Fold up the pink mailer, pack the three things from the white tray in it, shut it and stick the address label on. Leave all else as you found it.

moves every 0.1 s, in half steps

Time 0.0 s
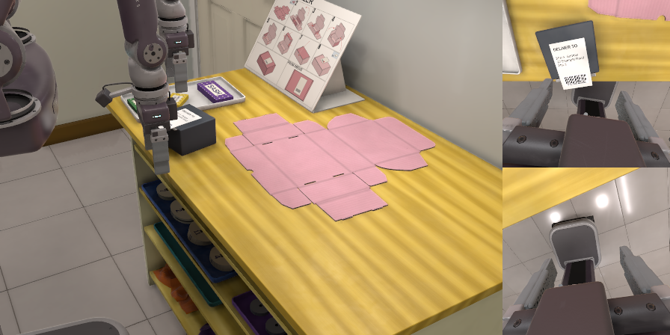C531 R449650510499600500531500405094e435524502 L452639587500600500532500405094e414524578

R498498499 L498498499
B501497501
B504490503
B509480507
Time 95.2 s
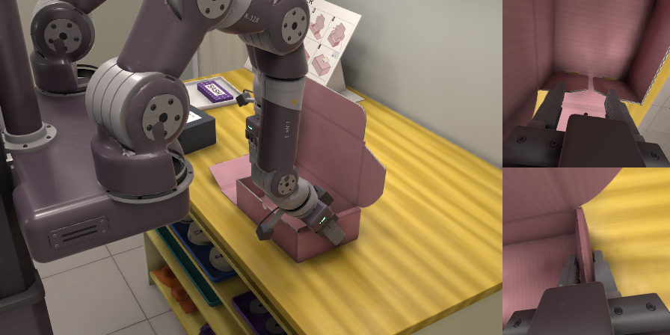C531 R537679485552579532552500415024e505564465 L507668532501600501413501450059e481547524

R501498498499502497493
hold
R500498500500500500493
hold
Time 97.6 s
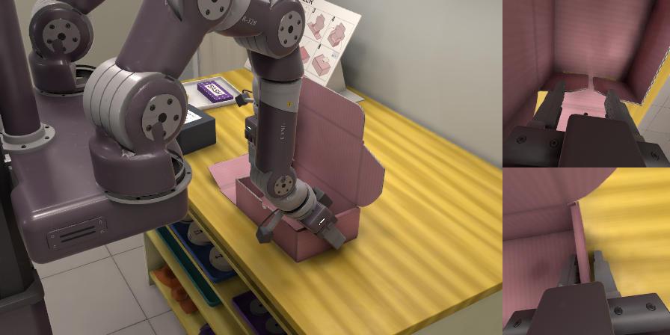C531 R537681484553580527552494415024e504566466 L507669532501600501414501450059e481547524

R504484506516500495500
R504482506514500494500 L496514499
R501490503508500494500
hold
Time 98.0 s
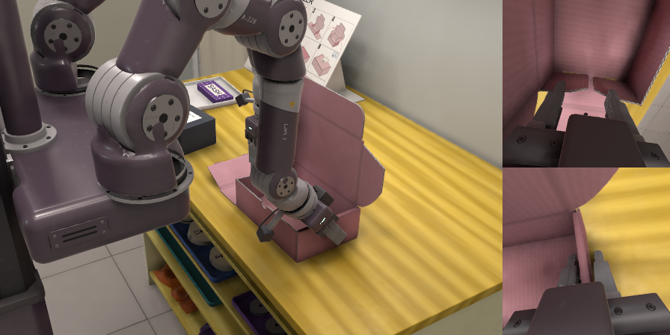C531 R538679485555577533552500415024e504565464 L507669532501600501414501450059e480547524

hold
hold
hold
R500502500
hold
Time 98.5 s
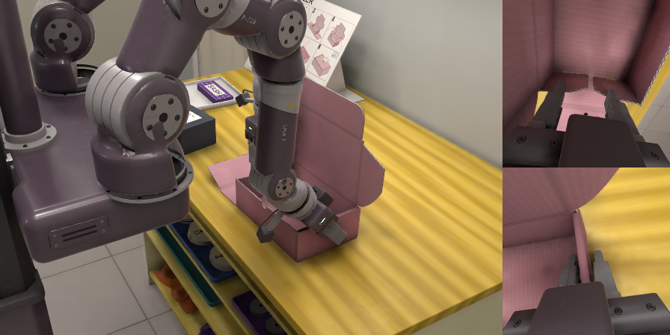C531 R538679485555576533552500415024e504565464 L507669532501600501414501450059e481547524

hold
hold
R499500502500500500493 L497494501501484492500
R501500504500498500500 L498474506502464482500
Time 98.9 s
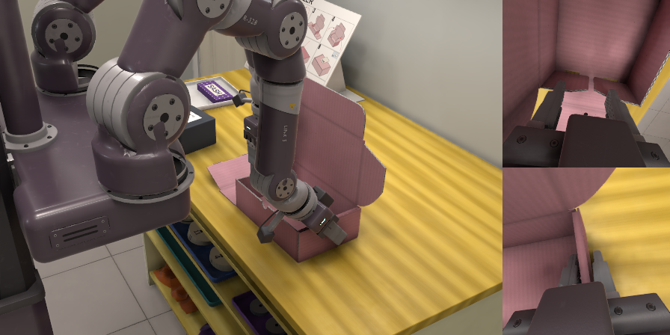C531 R538679485555577533552500415017e503566464 L507667532505600502418505442060e480546524

R499498504 L493462521503448472500
R496498501500500500493 L482464538503440465493
L473478550498438461500
R498498499500500500495 L467494557491440462493
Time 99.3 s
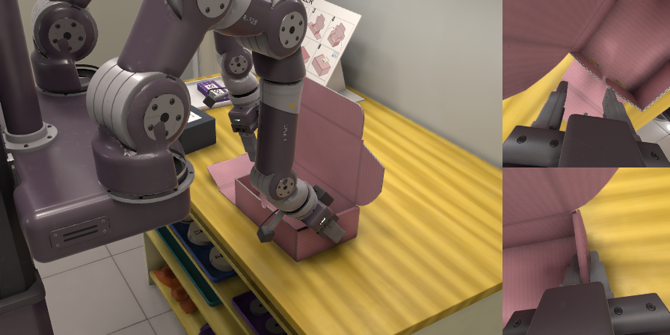C531 R538679486555577534552500415013e503566464 L504661540526596508450521416053e472539528

L463504562491440462500
R500500500500500500495 L462506568496438461493
Re498502499 L458510566498436460500e489540555
L457516562498436461493
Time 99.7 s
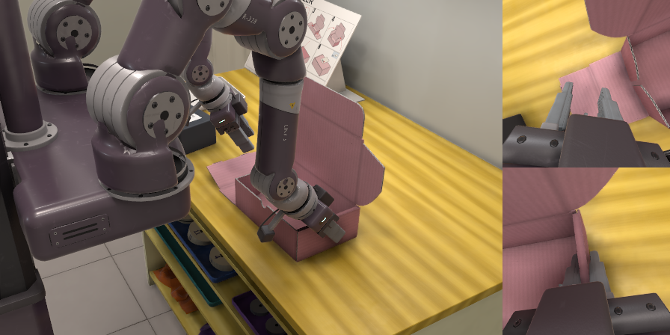C531 R538679486555577534552500415013e503565464 L494663555549584523508523403032e467544540

L457532562486438466500
L457550562471444472493
L463556551466454476500
L469550536468464481493
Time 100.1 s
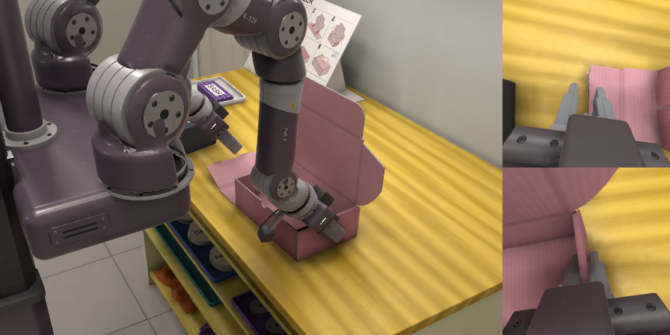C531 R538679486555577534553500415013e503566464 L487672567555579527544500410025e460558556

L481530519480478489500
L494510504493492496493
hold
L501498498502500501496
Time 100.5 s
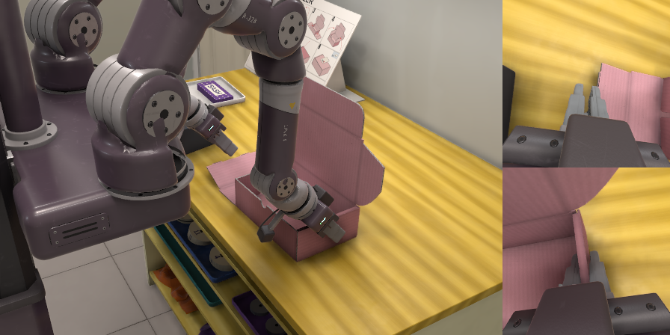C531 R538679486555577534552500415013e503566464 L485676569557578526553489416004e457562560

hold
L498498499500500500497
hold
R499498497
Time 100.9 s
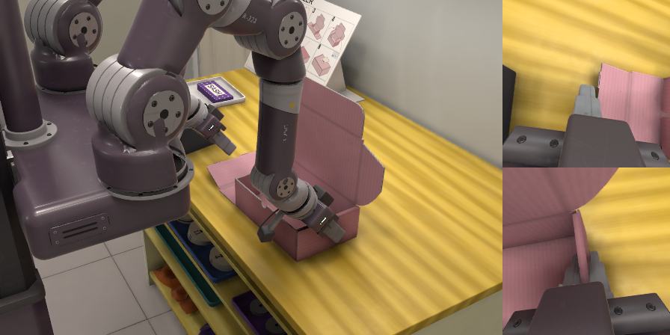C531 R538679486555577534552500415013e503566464 L484676569557578526553489416000e457562560

R497498497
hold
R499498497
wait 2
L497518495496500499500
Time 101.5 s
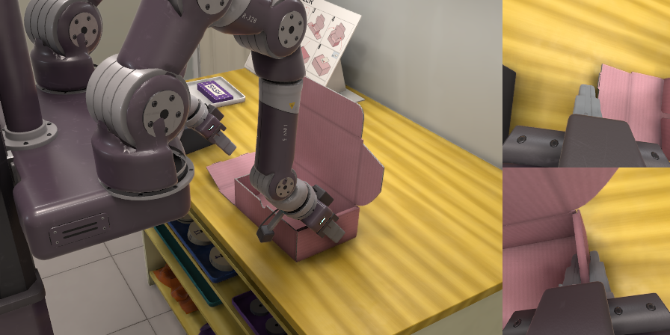C531 R538679486555577534552500415013e503565464 L484676569557578526553490416000e457562560

L499536491495500496500
L502530488493500496500
L504512487491500495500
L507490485483500488500
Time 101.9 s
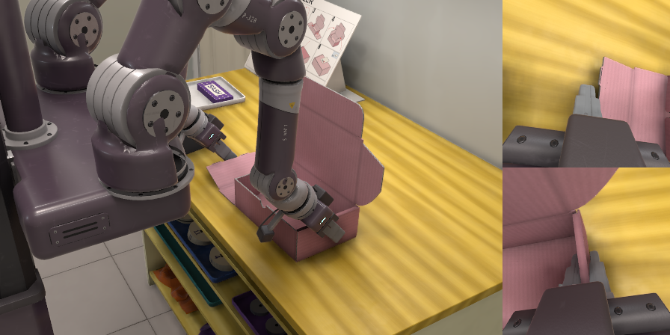C531 R538679486555577534552500415013e503565464 L485682567559578521552483417000e457569562

L507472485474500483500
L507460483471500480500
L512452476469502480516
L515450473469502480500
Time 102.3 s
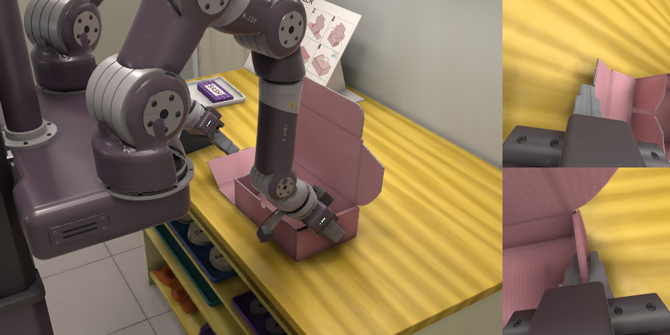C531 R538679486555577534552500415013e503565464 L487674564569572505548459423000e451564566

L515456471469500480540
L517468466468500481528
L520484462469502480528
L522502463469502480500
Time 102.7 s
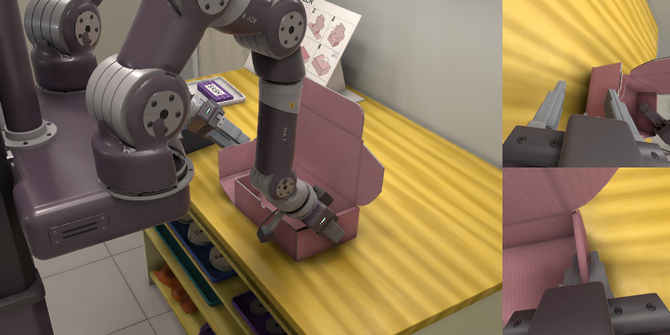C531 R538679486555577534553500415013e503565464 L491668557579560489541435435068e449564569

L523516461469500480505
L524524457469500480500
L524526459473500481493
L522518463
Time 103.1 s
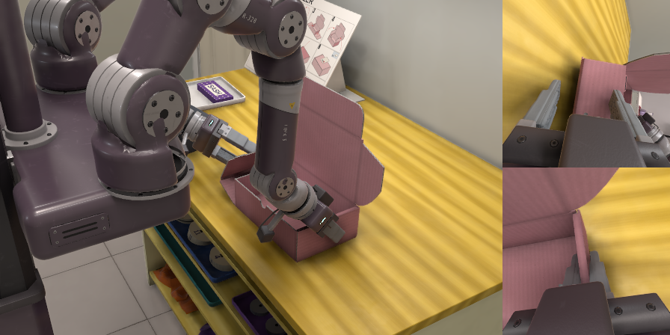C531 R538679486555577534553500415013e503565464 L497672549587544477530417453073e451579570

L520504469500500500500
L520486471516500509500
L520472471528500517500
L520468469531502520500
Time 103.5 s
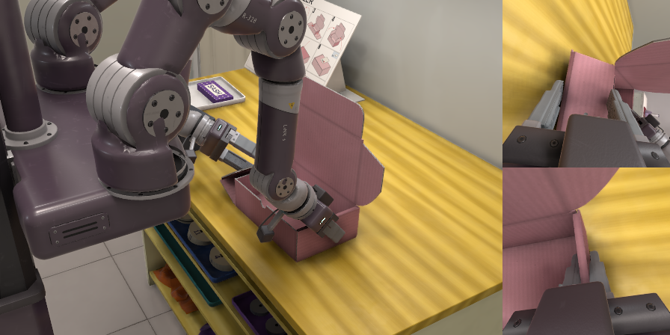C531 R538679486555577533552500415013e503565464 L501670543584551482534423446066e460573563

L524470466531502520493
L526478466534500519500
L526486466534500519494
L523492467531500520500
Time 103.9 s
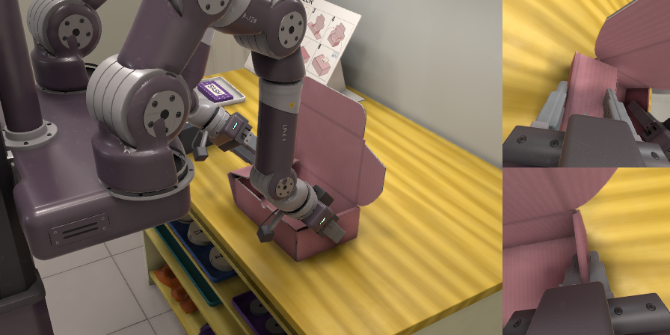C531 R538679485555577533552500415013e503565464 L506666536575566496544445429054e472560544

L519496473533500521500
L513502479534500519500
L506508487532500519500
L504514493531500520500
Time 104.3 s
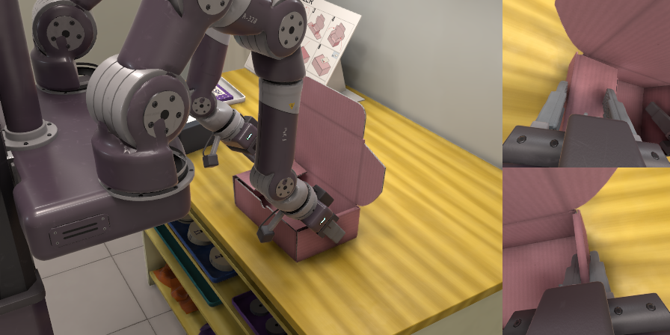C531 R538679485555577533552500415013e503565464 L509667532564575513551471419054e479555525

L504518495531500520500
L501524498532500519500
L497530501528500517503
L492534506515500511500
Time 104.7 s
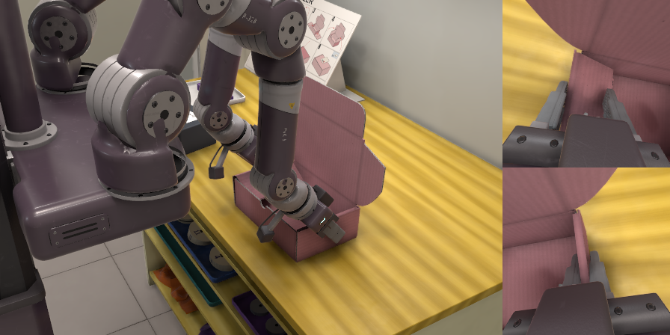C531 R538679485555577533552500415013e503565464 L510670531555578529553495415054e483557513

L489538513505498504493
L491530516
L490522512500500500493
L492510506
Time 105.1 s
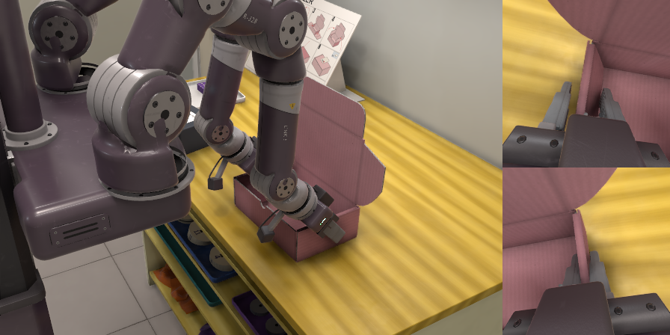C531 R538679486555577534552500415013e503565464 L508678534552579533553500415043e485564515

L494502504500500500493
hold
L497498501500500500493
hold
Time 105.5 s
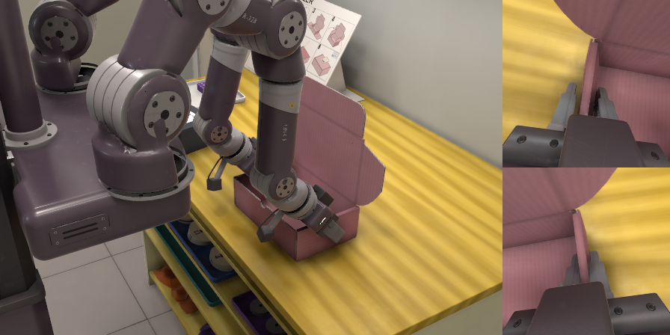C531 R538679486555577534552500415013e503565464 L508679534552579532553500415030e485565515

L497498501500500500493
hold
L495498503502500501493
hold
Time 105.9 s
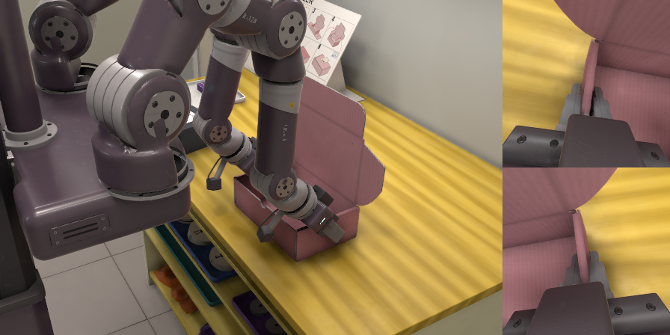C531 R538679486555577534552500415013e503565464 L508679534553579532553500415017e485564516

L497498501502498501493
hold
L500498500500500500495
hold
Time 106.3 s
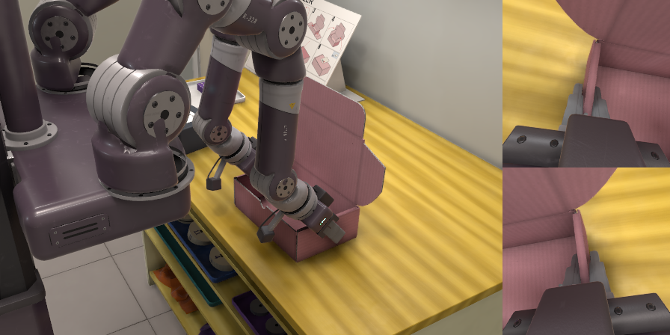C531 R538679485555577534552500415013e503565464 L508679534552579533553500415013e485564516

L498498499500500500495
L498498499502500501504
hold
hold
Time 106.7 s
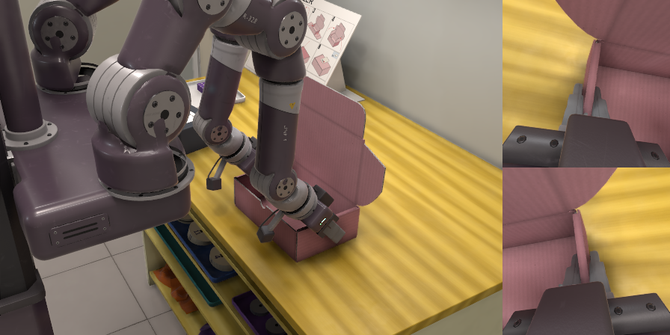C531 R538679485555577534552500415013e503565464 L508679534552579533553500415013e485564515

L498498499500500500500
hold
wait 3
L499498502508500501508
L501498504516500501500
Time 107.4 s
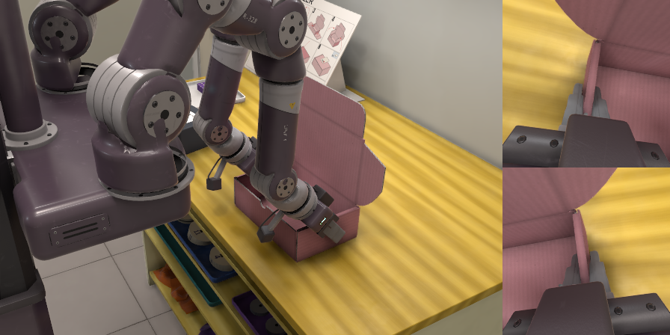C531 R538679486555576534552500415013e503565464 L508679535552579534553502415014e485564515

L501506503515500500500
L499516502508500501508
L497526503
L497530503502500501508
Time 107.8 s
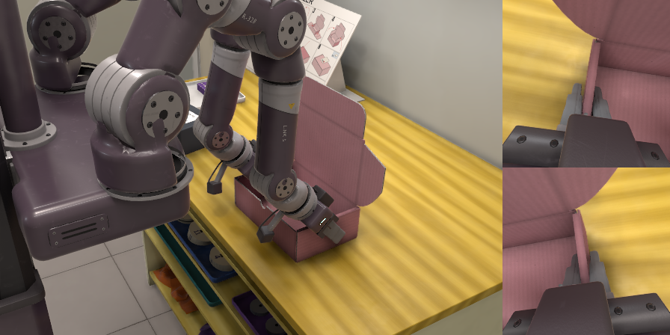C531 R538679485555577533552500415013e503566464 L508679535552577538553506415016e486566513

L497530503
L499530504505500497510
L500530506506500496508
L500528506
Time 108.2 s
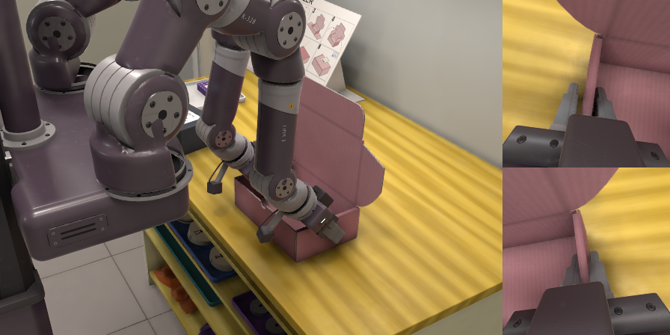C531 R538679485555577533552500414013e503566464 L508681535548580536553506415025e486566514

L502528507
L503522505507500490520
L503502503503500484500
L505482504498500480500
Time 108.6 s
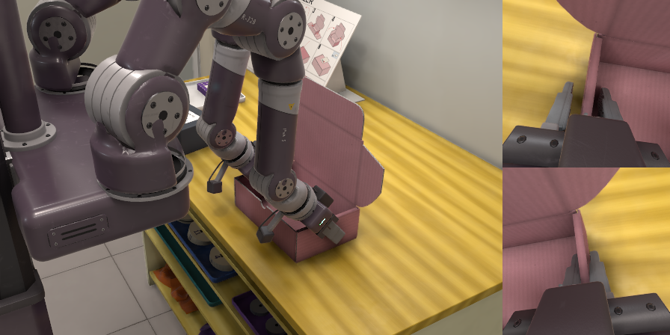C531 R538679485555577533552500415013e503566464 L507681534549580535553505415044e485566514

L506480502499500483500
hold
hold
L498498499
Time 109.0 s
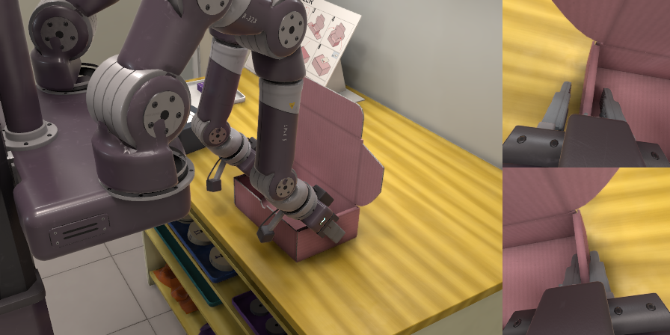C531 R538679485555577533552500415013e503565464 L508678535554577534553500415044e485565515

hold
hold
R485498514 L487498515500500500500
R471498531 L473498531
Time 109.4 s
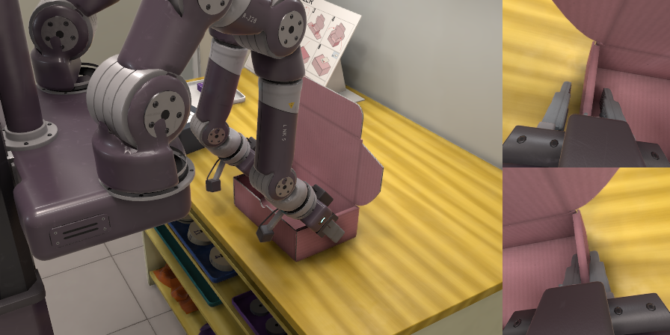C531 R538679486555577533552500415013e502565465 L508678535555577534553500415044e484566517

R458498547 L462498547
R451498556500500500500 L455498557
R448500559 L451498560500502500500
R448500557500500500500 L450500559
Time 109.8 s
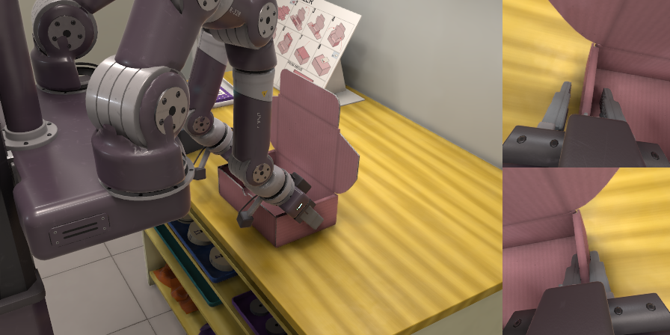C531 R528679498555577533552499414013e492566475 L498678548555577533552500415044e479566532

R448498557500502500500 L451498560
R451498556 L455498557
R458498547 L461498549
R468498534502500501531 L469498536500502500500
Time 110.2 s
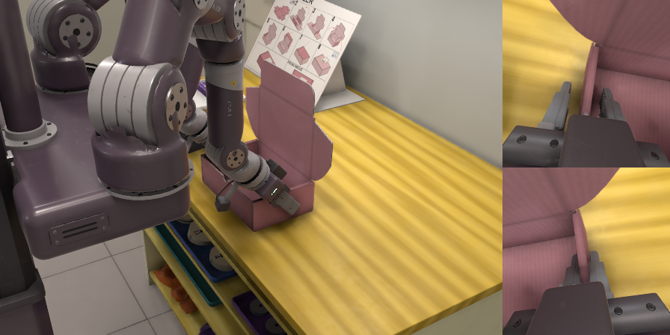C531 R518679509556577532551499414013e481566483 L489678559555577533552500414044e469566550

R482498517 L484498518
hold
L501498498
R499496496 L499496497
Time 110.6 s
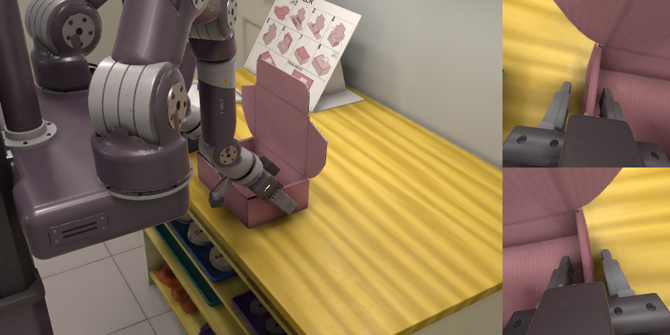C531 R515679513556576532550500414044e479566484 L486678563555577532551500414044e466566553

R490476493 L492482493
R478452484 L483464488
R467428477 L474446481
R466418468 L471436478
